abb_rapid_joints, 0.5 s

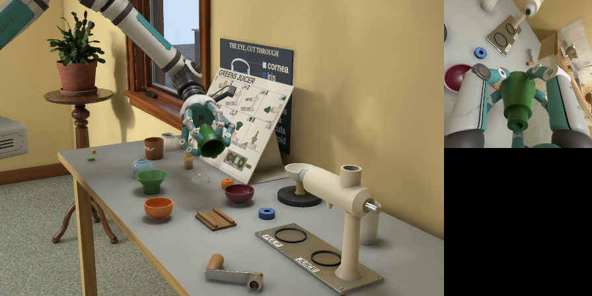R joints 32 38 98 -70 66 -140, 436 -488 167, -40 -76 -51, -89 47 0, 60, tips 0 -37 146, 36 -12 147, 22 31 146, -23 31 146, -37 -12 146. Torso joints 698. Base. Camera -476 -1385 532, 70 66 -28, 69 -73 0
MoveAbsJ [32.0,38.1,97.6,-70.0,65.5,-139.6], vmax, fine, tool0;
g_MoveTo 60.4;
Set_thumb [0.0,-37.4,146.2];
Set_index [35.5,-11.7,146.6];
Set_middle [22.4,31.1,146.3];
Set_ring [-22.9,31.3,146.2];
Set_little [-36.5,-11.6,146.2];
Set_torso [698.3];
Set_base [0.0,0.0,0.0];

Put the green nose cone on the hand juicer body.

MoveAbsJ [39.8,49.9,85.8,-90.2,66.8,-149.8], vmax, fine, tool0;
g_MoveTo 45.8;
Set_thumb [0.0,-26.8,142.4];
Set_index [20.4,-5.7,141.5];
Set_middle [14.3,17.2,141.3];
Set_ring [-13.8,18.9,141.4];
Set_little [-22.4,-6.9,141.6];
